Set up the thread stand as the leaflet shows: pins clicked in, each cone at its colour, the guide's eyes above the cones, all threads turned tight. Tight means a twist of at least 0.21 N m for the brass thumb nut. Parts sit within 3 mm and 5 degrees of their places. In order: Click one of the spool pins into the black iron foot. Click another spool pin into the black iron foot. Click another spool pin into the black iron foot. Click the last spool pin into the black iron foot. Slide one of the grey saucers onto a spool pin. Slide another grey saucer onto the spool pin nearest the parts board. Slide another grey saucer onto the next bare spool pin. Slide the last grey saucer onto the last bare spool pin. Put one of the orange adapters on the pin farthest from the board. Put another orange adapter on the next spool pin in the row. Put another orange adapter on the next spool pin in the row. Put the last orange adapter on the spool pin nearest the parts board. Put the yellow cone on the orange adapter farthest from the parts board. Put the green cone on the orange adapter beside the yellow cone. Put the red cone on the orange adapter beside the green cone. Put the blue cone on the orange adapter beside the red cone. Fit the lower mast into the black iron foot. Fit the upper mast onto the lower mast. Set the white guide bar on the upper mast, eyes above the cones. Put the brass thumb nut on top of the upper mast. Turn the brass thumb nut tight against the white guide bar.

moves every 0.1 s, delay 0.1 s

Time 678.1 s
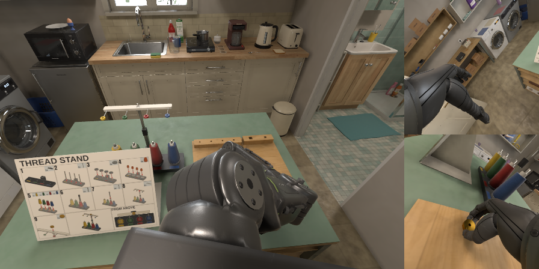C542 R501676370495598483404500529020t513524604i519557605m505557605r492533553l482533548e553606310 L397536205500600500599500484081t513510603i518411604m503410605r489410602l476412586e456498134 E420542

R497481504500501500500r500500498
R494470509500502500500t501516495r500500498l500500498
R489457515500503500500
R486448520500504501500t501515496r500500498l500501498
R483442523500505501500t500514496i499493499r500500498
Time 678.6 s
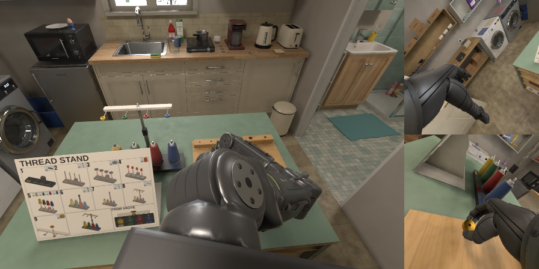C542 R499665374495598483405500531020t513524604i520557604m505557605r492533551l482533545e555603312 L397536205500600500599500484081t513510603i518411604m503410605r489410602l476412586e456498134 E420542

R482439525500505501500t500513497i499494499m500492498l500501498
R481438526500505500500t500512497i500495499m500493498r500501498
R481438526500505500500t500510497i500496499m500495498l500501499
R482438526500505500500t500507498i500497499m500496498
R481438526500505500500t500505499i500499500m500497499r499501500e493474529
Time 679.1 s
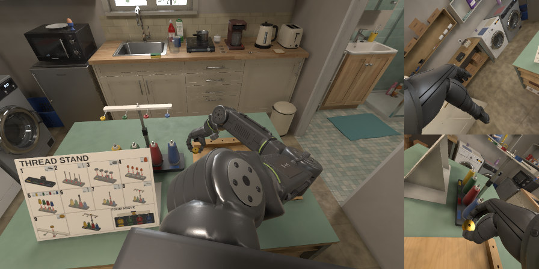C542 R491640385494598484408500538020t512523604i520557605m505557605r492534548l482535543e555594322 L397536205500600500599500484081t513510603i518411604m503410605r489410602l476412586e456498134 E420542

R482438526500505500500t500504499r499502500e491473530
R481438526500505500500t501507499i499498500m500495499e488473530
R481438526501505501500i499497499e485474530
R481439526501505500500t501508498i499497499m500494498
R478445527500505500500t500506499m500495499
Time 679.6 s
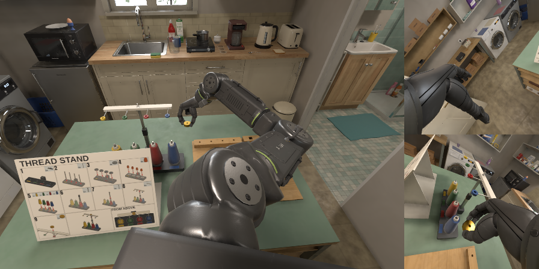C542 R482614396492598484411500545021t513523604i520556605m506557605r491536548l482535543e551583334 L397536205500600500599500484081t513510603i518411604m503410605r489410602l476412586e456498134 E420542

R473453529500505500500t500505499i500499500m500496499l500499501
R464466532500505500500t500504499r500499501
R457477535501505500500t500504499m499497499r500499502l501499502
R450488536501505500500t499503499i501500500r500499503l501499502
R447495535501505500500t499502499m500498499l501499502
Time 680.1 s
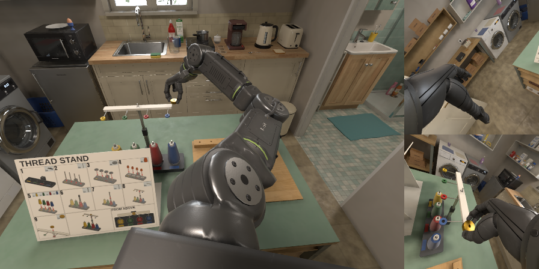C542 R468598410491598484414501551021t513522604i520556605m505557606r491535549l482534545e538573347 L397536205500600500599500484081t513510603i518411604m503410605r489410602l476412586e456498134 E420542

R445498527501506500500t500502500r500499502l500500502
R445499517502506500500t500504500i499499500m500497499
R450500504502505500500t501507499i499498500m500495499
R457502496502504501500r500501499l500500499
R471503492t500505499m500496499
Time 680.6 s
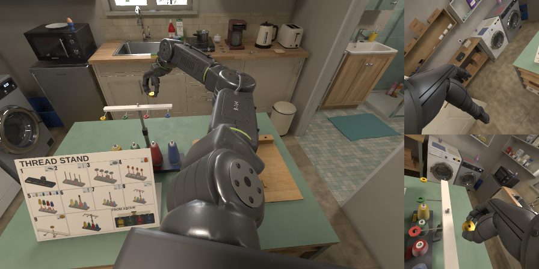C542 R445598418491598485418501557021t513522605i520556605m505556606r491534552l482534547e518561356 L397536204500600500599500484081t513510603i518411604m503410605r489410602l476412586e457498133 E420542

R483504493501502501500t499504499i500499500
Rt499503500m500497499l501500500
R498501498i500500499r500499501l501500501
Rt500503499r500499502
Rt500503499i500501500m500498499l500500502
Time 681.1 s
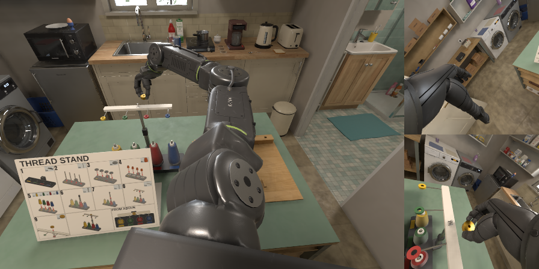C542 R439599417490598486419500559022t512522605i520556605m505556606r492534551l482534546e515558357 L397536204500600500599500484081t513510603i518411604m503410605r489410602l476412586e456498133 E420542

Rt500502499r500500502
hold
Rl500499501
hold
Rt500504499i500499500m500497499
Rt501505499
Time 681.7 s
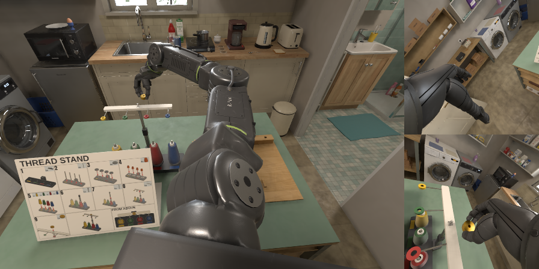C542 R439599417490598486419500559022t512521605i520557605m505557606r492534554l482533549e515558357 L397536204500600500599500484081t513510603i518411604m503410605r489410602l476412586e456498133 E420542

Ri500498500r500500499l501501499
Ri500499500
hold
R501498498t500503500
R502498497
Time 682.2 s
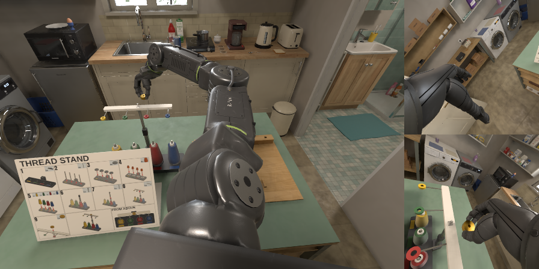C542 R439599417490598486419500559021t513522604i520556605m505557606r492534553l482534548e515558357 L397536204500600500599500484081t513510603i518411604m503410605r489410602l476412586e456498133 E420542

Rt500502500
Ri500501500r500500501
Rm500498499l500499501
R501498498
hold
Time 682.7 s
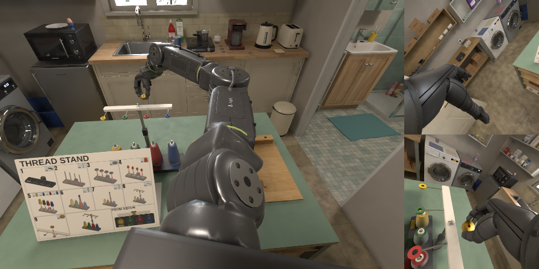C542 R439599416489598486419500559022t513521605i520557605m505556605r492534553l482533548e515558357 L397536204500600500599500484081t513510603i518411604m503410605r489410602l476412586e456498133 E420542

Rm500498500
R500498497r500500501
R498498494
R495498489
R491497483
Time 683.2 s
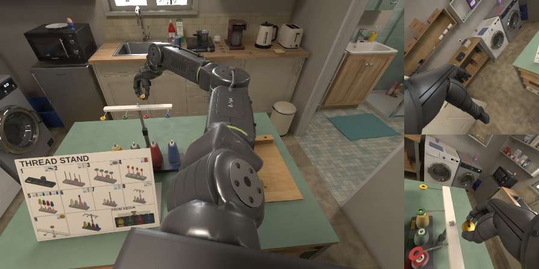C542 R438599416490598486419500559023t513521605i520557605m506557606r492534554l482533549e515559356 L397536204500600500599500484081t513510603i518411604m503410605r489410602l476412586e456498133 E420542

R489497481499500501500l500500501
R489499481
R492502486
R496504491
R499504496
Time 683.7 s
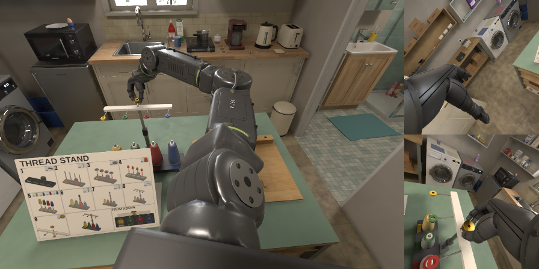C542 R434599409489598485419500559023t513521605i520557605m506557606r492534555l482533550e517560356 L397536204500600500599500484081t513510603i518411604m503410605r489410602l476412586e456498133 E420542

R501503498
R501502498
hold
hold
hold
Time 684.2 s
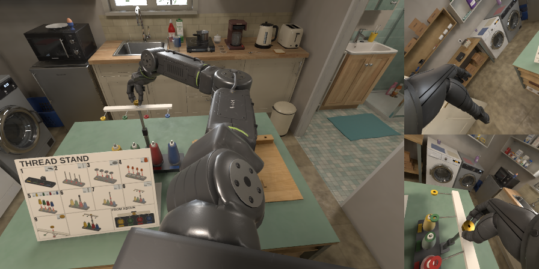C542 R434601409489598485419500559023t513521605i520557605m506557606r492534555l482533550e517560356 L397536204500600500599500484081t513510603i518411604m503410605r489410602l476412586e456498133 E420542

R501500498
R501501499
R501502499
R501503499
R501503498
hold
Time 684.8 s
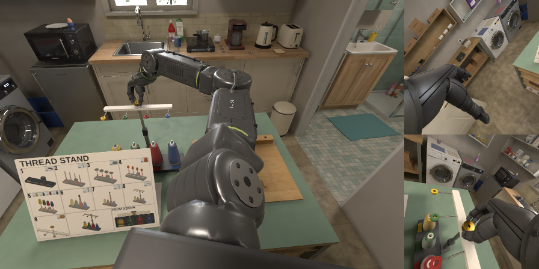C542 R434602409489598485419500559023t513521605i520557605m506557606r492534555l482533550e517560356 L397536204500600500599500484081t513510603i518411604m503410605r489410602l476412586e456498133 E420542

hold
hold
R502499499500505500500
R502499499500512500500
R502499498500520500500
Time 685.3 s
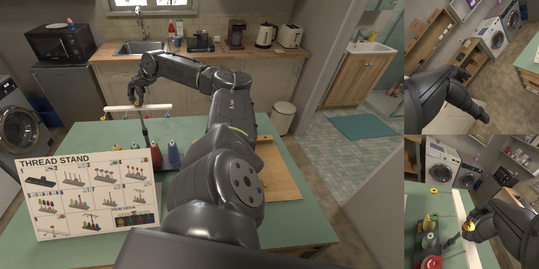C542 R434602409488598485421500561023t513521605i520557605m506557606r492534555l482533550e517560356 L397536204500600500599500484081t513510603i518411604m503410605r489410602l476412586e456498133 E420542

R501498498500526500500e505509498
R501499497501530500500
R501498498501532500500
R501499498501534499500
R501498498500536499500
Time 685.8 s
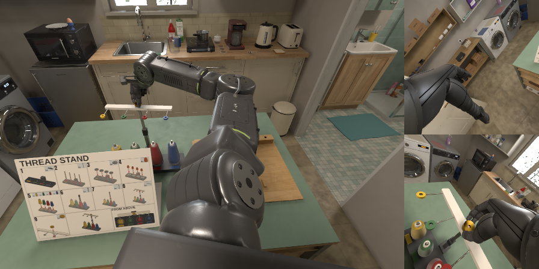C542 R434602409484598491451500587023t512521605i520557605m506557606r492534555l482533550e519563356 L397536204500600500599500484081t513510603i518411604m503410605r489410602l476412586e456498133 E420542

R501499497500539500500
R501499497500541500500
R501498497500541500500
R501498498500538499500
R501498498501527499500
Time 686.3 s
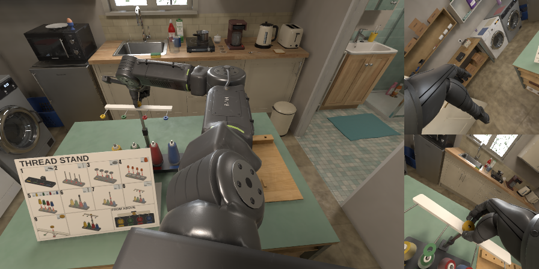C542 R434602409482598500505501600023t512521605i520557605m506557606r492534555l482533550e513558357 L397536204500600500599500484081t513510603i518411604m503410605r489410602l476412586e456498134 E420542

hold
hold
hold
hold
hold
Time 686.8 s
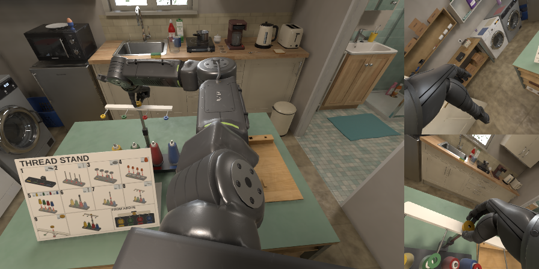C542 R434602409483599504523500597023t512521605i520557605m506557606r492534555l482533550e508553357 L397536204500600500599500484081t513510603i518411604m503410605r489410602l476412586e457498133 E420542

R501500498t500501500m500498499
R502501497m500499500
R502501497500499500500t500499500m500501500
R502501498500497500500t500499500i500502500m500502500
R501500499499489498500t500498500i500503500m500502500
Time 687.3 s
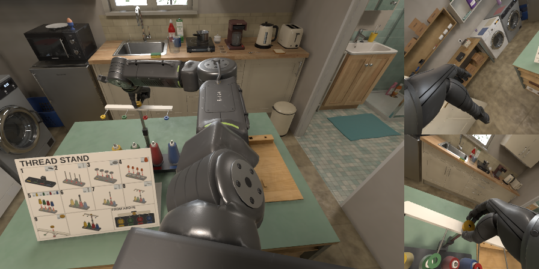C542 R434603408483599504522500597024t512521605i520557605m506558606r492534555l482533550e508554357 L397536204500600500599500484081t513510603i518411604m503410605r489410602l476412586e457498134 E420542

R501499499499478495500t500497500i500503500m500503500
R500498500500464492500t500495500i500505500m500505500
R500498499501452490500i500503500m500503499
R499498499503446489500r500500501
R500499499504444490500
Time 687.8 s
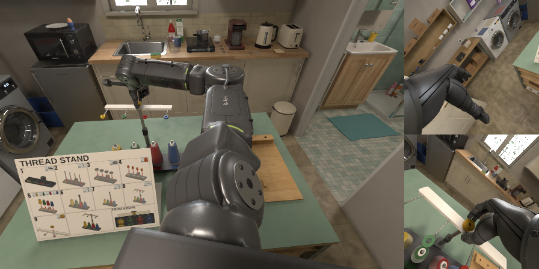C542 R434603408493600498478500598034t512516605i520563605m506563606r492534555l482533550e513557357 L397536205500600500599500484081t513510603i518411604m503410605r489410602l476412586e457498134 E420542

R500499499506445491500t500500499
R500499499507447492500
R500499498508449493500
R500498497509450494500
R501498497510451496500e500499500
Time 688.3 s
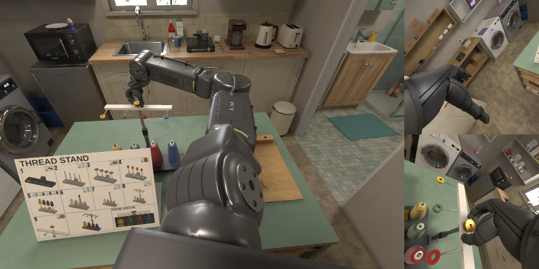C542 R434603409505600507416500554034t512516604i520563605m506563605r492534555l482533550e516562356 L397536204500600500599500484081t513510603i518411604m503410605r489410602l476412586e456498133 E420542

R502499497510451498500
R502499498510452499500
R502499498510452500500
R503499498510453501500
R503499498510454503500
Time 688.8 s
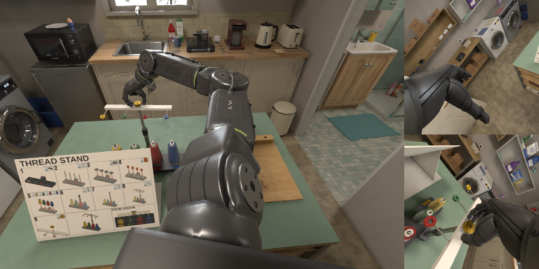C542 R434603408497597523401500486034t512516604i520563605m506563605r492534555l482533550e515561356 L397536204500600500599500484081t513510603i518411604m503410605r489410602l476412586e456498133 E420542

R503498498509458504500
R503498498507464504500
R502498498505476503500
hold
R501498498
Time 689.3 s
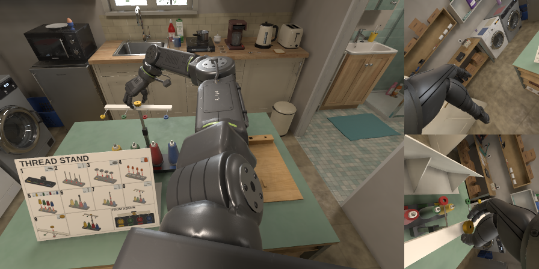C542 R434603408479594527421500439034t512516604i520563605m506563605r492534555l482533550e508553357 L397536204500600500599500484081t513510603i518411604m503410605r489410602l476412586e457498133 E420542

hold
hold
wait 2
R502499499t500504500i500495500m499495500
hold
Ri500494500m500495500
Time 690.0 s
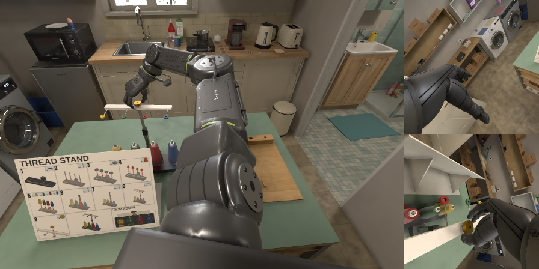C542 R434603409478594527422500437033t512516604i520562605m506562605r492534555l482533550e507552357 L397536204500600500599500484081t513510603i518411604m503410605r489410602l476412586e457498133 E420542

R502499499t500504500i500495500m500495500
R502499499500501500500
R501499499499502500500t500503500
R501499498498508499500t501506499i499496499m500497499
R500499498497515498500t502519494i498490497m500491496r500500498l500501498
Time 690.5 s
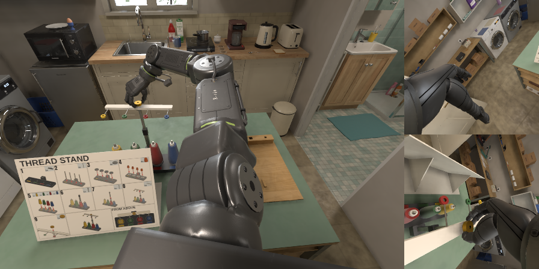C542 R434603409479594527422500438023t512520604i520556606m505556606r492534555l482533550e507552357 L397536204500600500599500484081t513510603i518411604m503410605r489410602l476412586e457498133 E420542

R500499498495526497500t504530488i498484494m499485493l501500498
R500498499494536497500t504530488r500500497l501500498e520524498
R499498499492543498500i498484494m499484493l501500498
R500497500492546499500t504527490i497487496m500485494r500500498
R499497500491548500500t503523492i497489497m501487495r500500498l500500498
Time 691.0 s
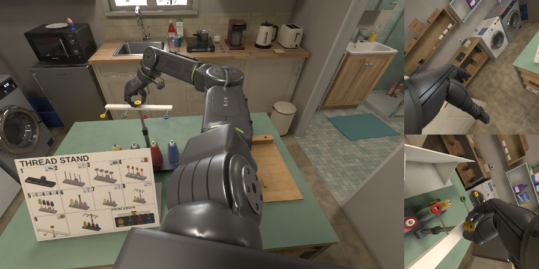C542 R434603409493597525404500472018t512523604i521552605m504555605r492534553l483533547e513559357 L397536204500600500599500484081t513510603i518411604m503410605r489410602l476412586e456498133 E420542

R500498500490549501500t503520493i497491497m501489496r500500498l500500498
R500498500490549503500t502516496i498493498m500491497r500500498
R501498500491550504500t502511497i499495498m500493498r500500498l500500498
R501498500491551506500t501509498i499496499m500495498r500500498l500501498e501496500
R502499500492552507500t501507499i499497499m500496499r500501498
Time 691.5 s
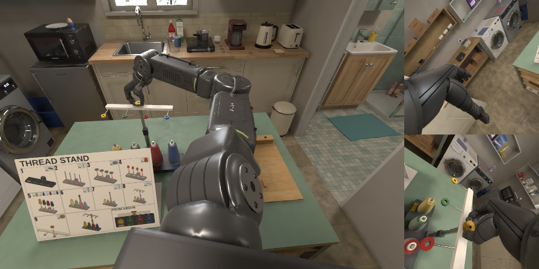C542 R434603409505599511409500541019t512522604i520553605m505555605r492534550l482533545e516563356 L397536204500600500599500484081t513510603i518411604m503410605r489410602l476412586e457498133 E420542

R502499499493553509500t501507498m500495498
R502499499494554510500t502509498i499496499l500501500
R502499498495556511500t502510497m500494498r499501499
R502499498497556512500t502514496i499494498m499493498l500501500
R503499498499553511500t502517495i499493497m499491497
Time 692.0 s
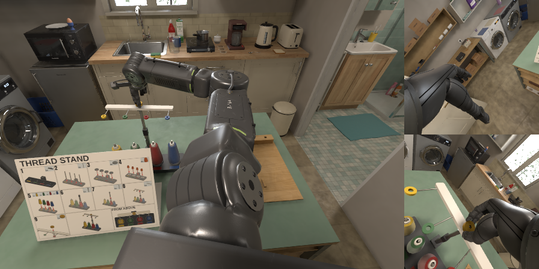C542 R434603409496600498464500593020t512521604i520553605m506555605r492535548l482535543e514560357 L397536204500600500599500484081t513510603i518411604m503410605r489410602l476412586e456498134 E420542

R503499498500547510500t502518495i499492497r500501499
R502498498501532507500m500490497
Rt503520493i499492497m500489496
Rt502519494
R502499498t502518494i499493498m500490496
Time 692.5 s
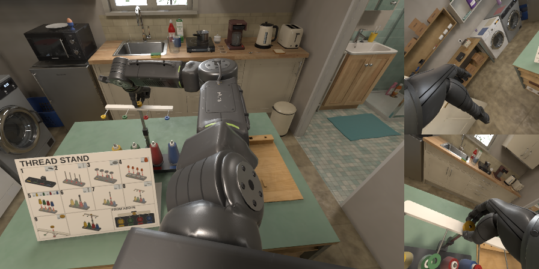C542 R434603409483598504522500598019t512522604i520552605m505555605r491536547l482535543e509554357 L397536204500600500599500484081t513510603i518411604m503410605r489410602l476412586e457498134 E420542

Rt502517495
Rt502516495i498494498m500491497
Rt501508498i499497499m500495499
Rt500501500i500500499m499500500
Rt500499500i500501500m500501500
Rt500499500i500501500m500502500
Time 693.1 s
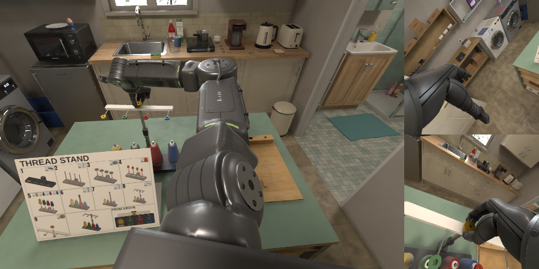C542 R434603409483598504523500597021t512521604i520553605m505556605r491536547l482535543e509554357 L397536204500600500599500484081t513510603i518411604m503410605r489410602l476412586e457498133 E420542

R501499499500494499500t500498500i500502500m500502500
R501498499499484497500t500498500i500503500m500502500
R500498499499471494500t501495500i500507500m500505500r500499503l500499502
R500498500500458491500t501497500
R500499500502449489500i500505500r500498506l501498505e515515498
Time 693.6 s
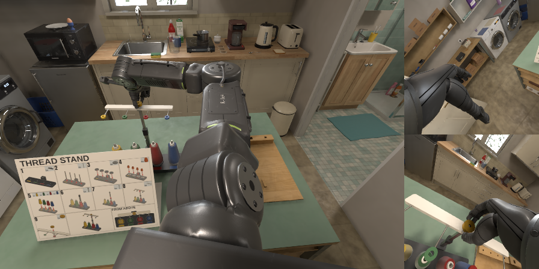C542 R434603409487599500502500600030t512517604i520559605m505560605r491535548l482535544e511556357 L397536205500600500599500484081t513510603i518411604m503410605r489410602l476412586e457498134 E420542

R500499499504445489500r500500503l500499503
R500499499505444490500r500500503l500500503
R500498498507445491500r500500502l500500501
R500498498508447493500l500500501
R500498498509448494500r500500502l500500501
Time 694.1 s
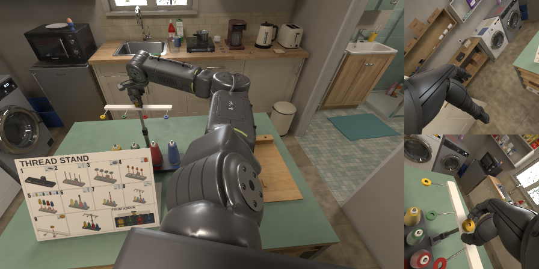C542 R434603409503600503430500571033t513516604i520562605m505562605r492534554l482533548e516562356 L397536204500600500599500484081t513510603i518411604m503410605r489410602l476412586e456498133 E420542

R501499498509450495500r500500501
R501499497510450496500e497495501
R502499497510451498500r500499501l501500501
R502499497511451500500
R502498498510452501500
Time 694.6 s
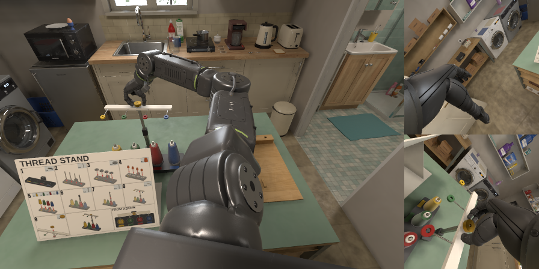C542 R434603409502598519400500506033t513516604i520562605m505562605r492534555l482533549e516562356 L397536204500600500599500484081t513510603i518411604m503410605r489410602l476412586e456498133 E420542

R503499498510453502500l500499500
R503499498509457503500
R503499498508461504500
R502498498506471504500
R502497499503483503500
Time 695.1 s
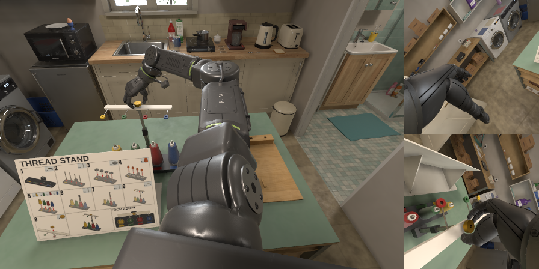C542 R434604409483595527416500445033t513516604i520562605m505562605r492533556l482533550e510555357 L397536204500600500599500484081t513510603i518411604m503410605r489410602l476412586e456498133 E420542

hold
hold
hold
hold
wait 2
Rt500505500i500496500m500495500
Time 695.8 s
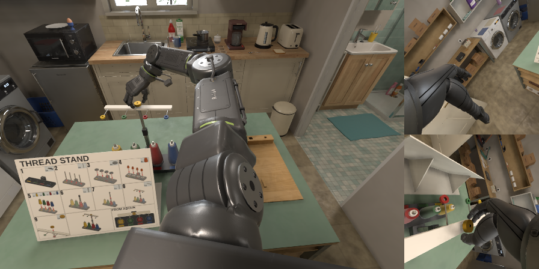C542 R434603409478594526422499437033t513516604i520562605m505562605r492533556l482532550e506552357 L397536204500600500599500484081t513510603i518411604m503410605r489410602l476412586e456498133 E420542

R501499498
Rm500495500
R502499498500501500500t500504500i500496500m500495499
Rm500496499
R501499498500502500500t500499500i500496500m500499500
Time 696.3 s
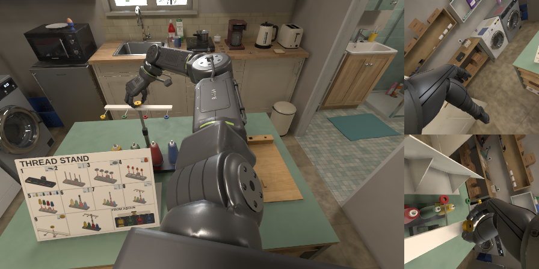C542 R434603409478594526422500438023t513521604i520557605m505557605r492533556l482532550e506552357 L397536204500600500599500484081t513510603i518411604m503410605r489410602l476412586e457498133 E420542

R501499498499507499500t500507499i499499500m500497499
R500499498498515498500t502521494i498493498m500491497r500500498l500501498
R500499498495526497500t504532486i498487495m499485493l501500498
R500499498493536497500t504532486i498486495m499484493r500500497l501501498
R500498499492543498500t504530487i498485495m499483492l501501498e519523497
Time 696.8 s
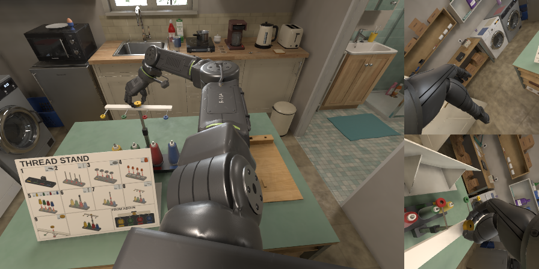C542 R434603409487596526411500454019t513524604i520556605m505556605r492533554l482533548e510555357 L397536204500600500599500484081t513510603i518411604m503410605r489410602l476412586e457498133 E420542

R499498500491546498500t503527489i498486496m500483493r500500498
R499498500491548500500t503525489i498487496m500484493r500500498l500500498
R499498500490548501500t503523491i498489497m500487495r500500498l500500498
R500498500490549503500t502519493i499492497m500489496r500500498
R501498500491550504500t502516495i499493498m500490497r500500498l500500498
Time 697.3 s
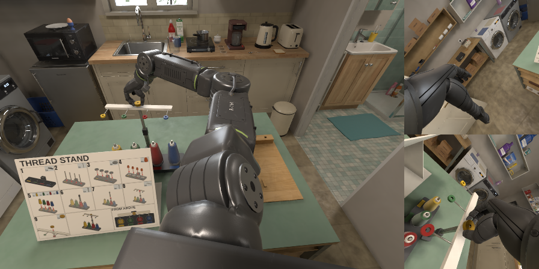C542 R434603409504599516402500520019t513524604i520555605m505556605r492533551l482534545e516562356 L397536204500600500599500484081t513510603i518411604m503410605r489410602l476412586e457498134 E420542

R502498500491551506500t501514495i499494498m500491497r500500498
R502499500492552507500t501514496m500492498r500501498l500501498
R502499499493553509500m500491497
R502498499494554510500t502518494i499492498m499489496
R502499498495556511500t503521493m499488496r500501499
